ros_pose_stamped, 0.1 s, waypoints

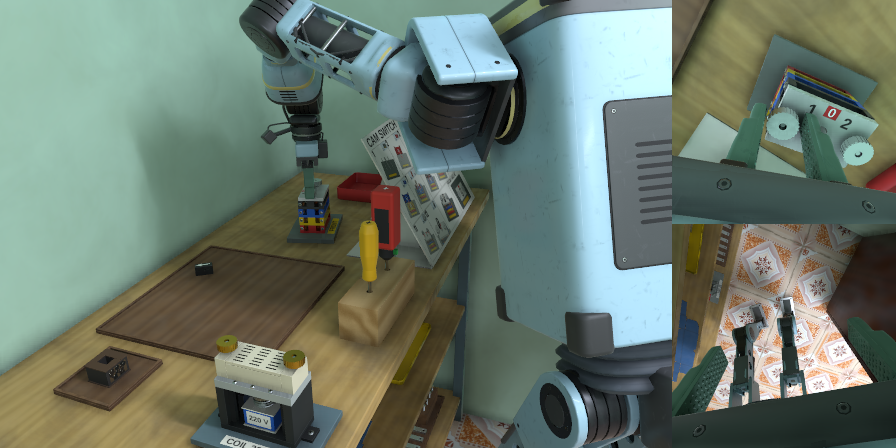R 330 -157 301, 0 0 -100, 0 -100 0, 110. L 527 392 117, -2 1 -100, 99 -15 -2, 33. Base. Camera -723 545 572, 91 -15 -39, -18 -98 -4
right_pose: {position: {x: 0.3299, y: -0.1567, z: 0.3007}, orientation: {x: -1.000, y: 0.000, z: -0.002, w: 0.000}}
right_gripper: {position: 0.1100}
left_pose: {position: {x: 0.5267, y: 0.3920, z: 0.1167}, orientation: {x: -0.759, y: -0.651, z: 0.006, w: 0.010}}
left_gripper: {position: 0.0326}
base: {forward: 0.0000, left: 0.0000, turn_left: 0.000}

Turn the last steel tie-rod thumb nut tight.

right_pose: {position: {x: 0.3296, y: -0.1569, z: 0.3010}, orientation: {x: -1.000, y: 0.000, z: -0.001, w: 0.000}}
left_pose: {position: {x: 0.5273, y: 0.3915, z: 0.1162}, orientation: {x: -0.494, y: -0.870, z: 0.000, w: 0.011}}
base: {forward: 0.0001, left: -0.0001, turn_left: 0.000}
